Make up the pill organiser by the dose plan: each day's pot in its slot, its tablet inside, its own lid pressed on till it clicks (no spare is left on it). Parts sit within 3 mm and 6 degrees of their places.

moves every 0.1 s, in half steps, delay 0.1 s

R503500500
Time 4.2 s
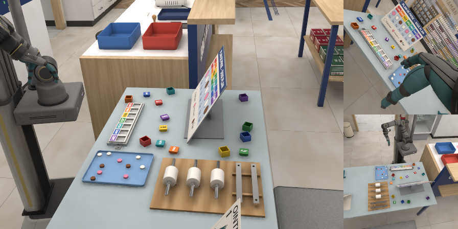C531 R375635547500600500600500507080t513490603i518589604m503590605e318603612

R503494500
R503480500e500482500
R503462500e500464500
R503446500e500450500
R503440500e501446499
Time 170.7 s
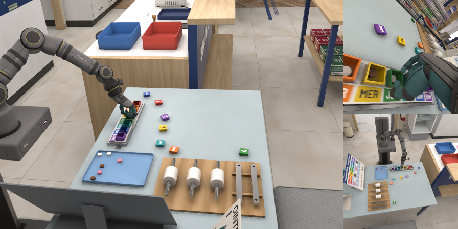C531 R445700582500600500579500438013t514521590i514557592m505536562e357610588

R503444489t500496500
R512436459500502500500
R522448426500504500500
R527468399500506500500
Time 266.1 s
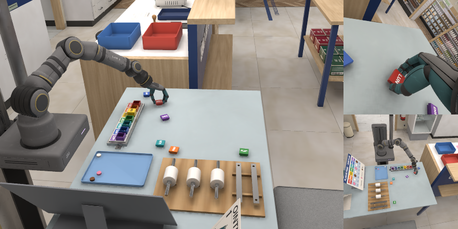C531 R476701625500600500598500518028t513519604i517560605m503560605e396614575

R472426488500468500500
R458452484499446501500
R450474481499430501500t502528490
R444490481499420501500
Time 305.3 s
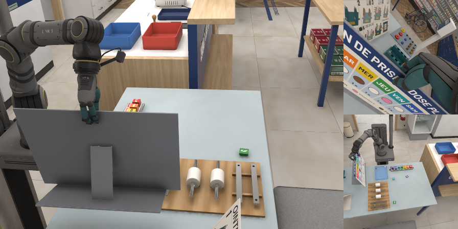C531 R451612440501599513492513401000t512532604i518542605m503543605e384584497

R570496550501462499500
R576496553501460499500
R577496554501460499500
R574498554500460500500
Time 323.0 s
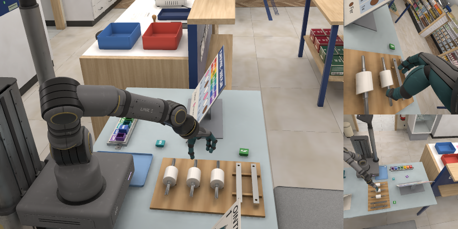C531 R520669473500600500583500556052t513507604i518571605m503572606e441588417

hold
hold
hold
hold
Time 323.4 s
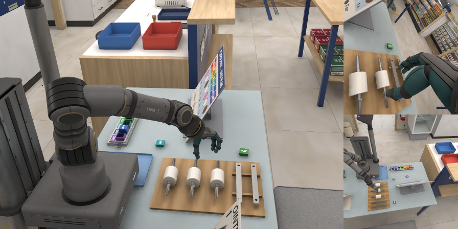C531 R521669473501600500583500556052t513507604i518571605m503572606e442588417

hold
hold
hold
Re495488518
Re490476539
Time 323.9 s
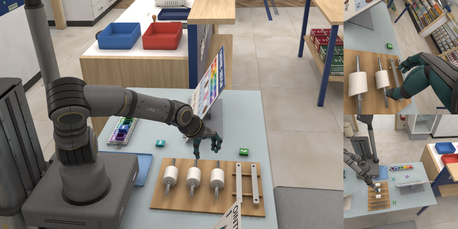C531 R521669473500600500583500556052t513507604i518571605m503572606e442588417

Re488470552
Re489472553
Re489476551
Re490478548
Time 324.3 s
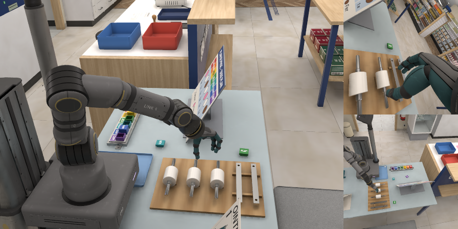C531 R521669473500600500583500556052t513507604i518571605m503572606e440583426

Re491482546
Re492484545
Re492486545
Re494488546
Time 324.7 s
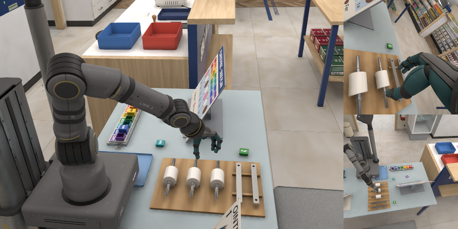C531 R521669473500600500583500556052t513507604i518571605m503572606e439580433

Re494488549
Re492490553
hold
Re496496525
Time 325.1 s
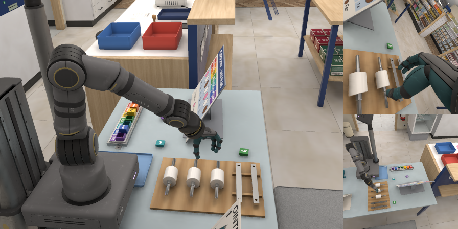C531 R521669473500600500583500556052t513507604i518571605m503572606e437578443

hold
hold
hold
R501500501
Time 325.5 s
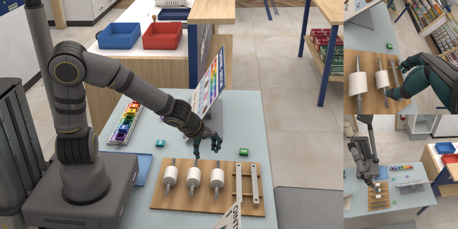C531 R521669473501600500583500556052t513507604i518571605m503572606e437578445

R509500510500496500500
R518502519500490500500
R524504527500486500500
R526508528500486500500
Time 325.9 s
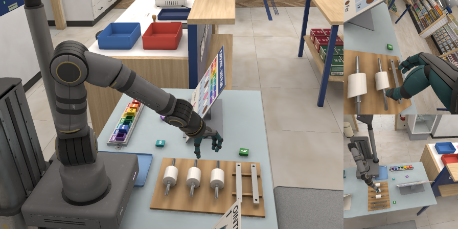C531 R523669476501600500581500559052t513507604i518571605m503572606e441579443

R528508531500486500500
R546512553500476500500
R566516578500464500500
R582522595500456500500
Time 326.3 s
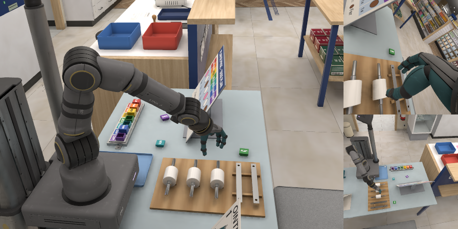C531 R529671483500600500573500568052t513507604i518571605m503572606e453583438

R586526603500452500500
R588526604501452499500
R586524606501452499500
R585526601501450499500
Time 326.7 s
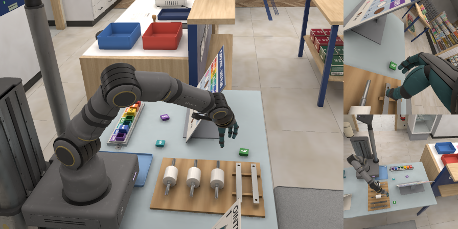C531 R543675498500600500554500584052t513507604i518571605m503572606e470593440

R580532595501448499500
R562550573501462499500
R542564551501480499500
R522552526
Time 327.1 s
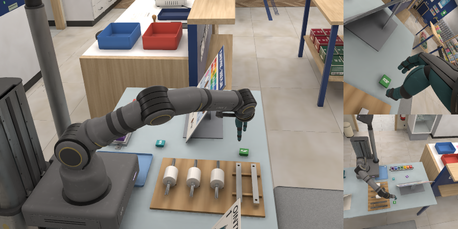C531 R557681515499600499527501596052t513507604i518571605m503572606e488614450

R509526510
R504506502
hold
hold
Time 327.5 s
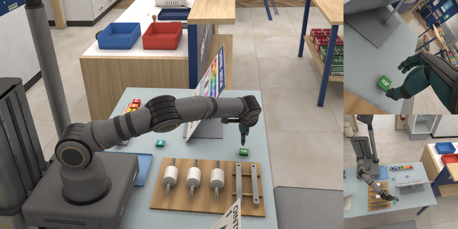C531 R560688519500600500524500597052t513507604i518571605m503572606e491621454

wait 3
R501496499
hold
hold
R499498499
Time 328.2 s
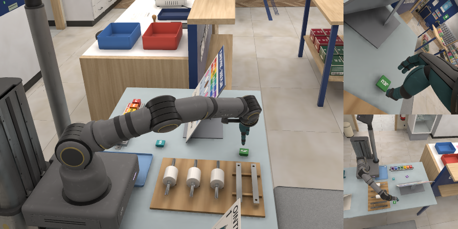C531 R560688519500600500525500597052t513507604i518571605m503572606e491622454

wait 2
R503522506500498500500
R507548510t500502500i500498500m500497500
R505570512500498500500t500508500i500496500m500497499
R503572506t500502500i500498500
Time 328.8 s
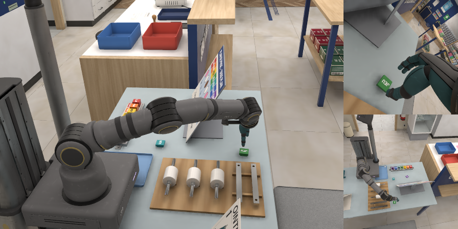C531 R560693520500600500524500597050t513508604i518571605m503571606e492626457

R500564500m500499500
R501550499
R500530500
hold
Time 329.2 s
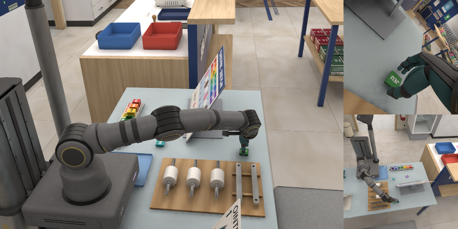C531 R561704521500600500523500597047t513510604i518569605m503569605e493632458

hold
R500498497t500503500i500497500m500497500
Rt500508500i500492500m500491500
Rt500512500i500488500m500488500
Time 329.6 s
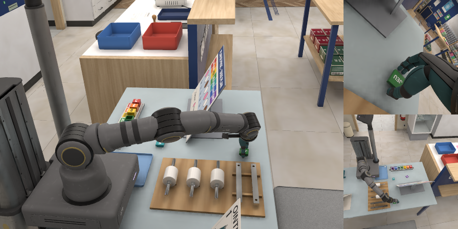C531 R561705521500600500523500597044t513510604i518568605m503568605e493633458

Rt500511500i500489500m500489500
Rt500503499i500497499m500499499
Rt501514497i499493498m501497498
Rt502525492i499486495m501494496
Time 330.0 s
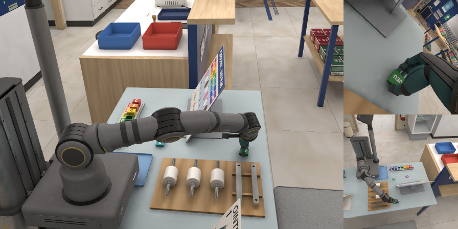C531 R561704521500600500523500597031t513516605i518560605m503560606e493632458

Rt503528491i499483495m501491497
Rt503528490i499481494m500489497
hold
hold
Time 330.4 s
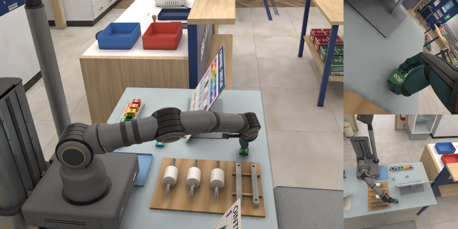C531 R561704521500600500523500597028t513519604i517560605m504560605e493633458

Ri500481494
hold
hold
R499464499
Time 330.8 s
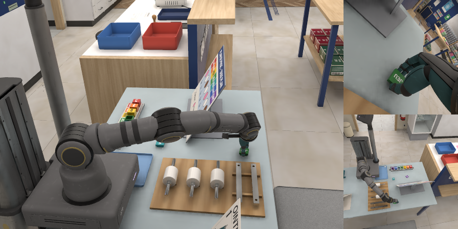C531 R561704521500600500523500597028t513519604i517560605m503560605e493633458

R496430498500498500500
R479400495500496500500
R454398488500488500500
R420422481500474500500
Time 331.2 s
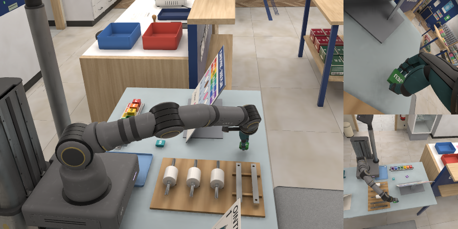C531 R559693520500600500522500598028t513519604i518560605m503560605e491622454

R392454474500458500500
R374480475501450501500
R366490479501448501500
R364496494500452503500
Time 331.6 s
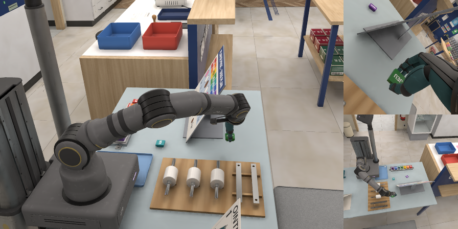C531 R540685517501600500498500600028t513519604i518560605m503560605e485610444

R365498513500454503500
R367498533500454503500
R372498547501450501500
R377500561500446500500
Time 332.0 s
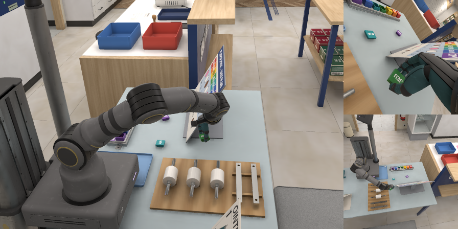C531 R517684520500600500471500596028t513519604i518560605m503560605e481604442

R384500572500444500500
R391500579499446501500
R395500583500448503500t501527490
R397500586501452501500
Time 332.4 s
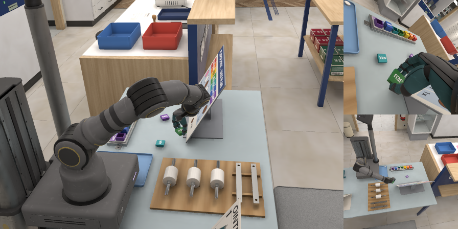C531 R497684533501600500441501581028t513519604i518560605m503560605e483606452

R400500589501454501500
R401500591500456500500
R401500591500456500500
R400500592500456500500
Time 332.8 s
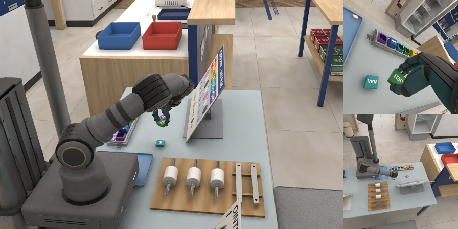C531 R479685549500600500420500561028t512519604i518559605m503560605e483610468

R401498591503456500500
R401498591503456500500
R403500589503456500500
R406504589500454500500
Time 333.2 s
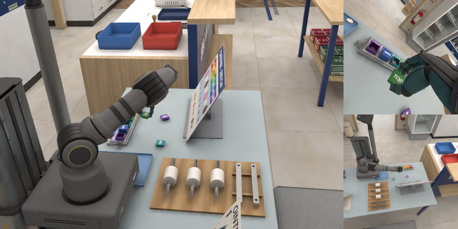C531 R462685566500600500407500537028t512519604i518559605m503560605e478618487

R413512583500452500500
R429534565500466500500
R450552543t504528490
R474544522
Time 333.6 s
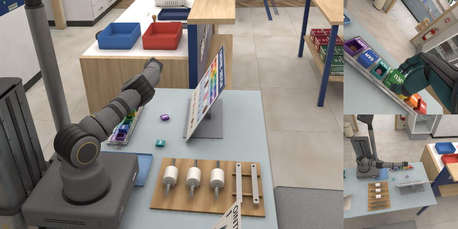C531 R447688580499600499401500512028t512519604i518559605m503560605e465631504

hold
R499506501
hold
hold
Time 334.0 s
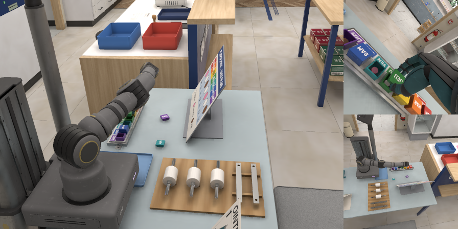C531 R445693582500600500401500512028t512519604i518559605m503560605e464633506

hold
R500502497501502499500
R500506497
R500510494500504500500
R502512496
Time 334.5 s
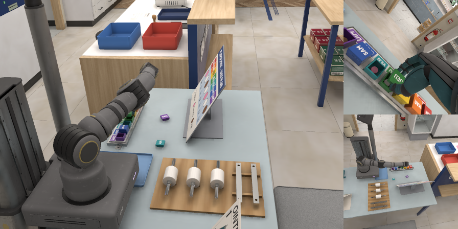C531 R445694582500600500401500513028t512519604i518559605m503560605e464632505

R500512497
R500512497
R500512497
R500512497
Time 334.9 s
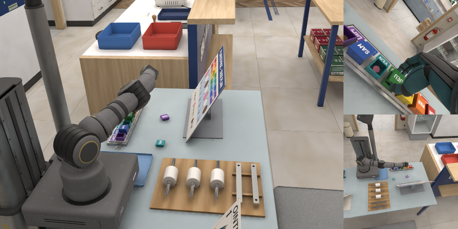C531 R445696582500600500401500514028t512519604i518559605m503560605e465634505

R501512499
R501512499
R501516499
R501520499
